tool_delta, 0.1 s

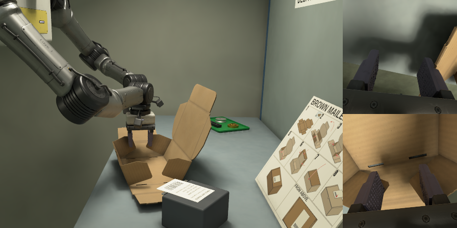R -100 373 1196, 0 100 1, -98 0 -19, 56. L -131 366 1362, 2 100 -9, 20 -9 -98, 61. Base. Camera 1253, 0 22 98, 100 -2 0

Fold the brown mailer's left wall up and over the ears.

R504499500500500500500 L499505503500499500501 B500500500
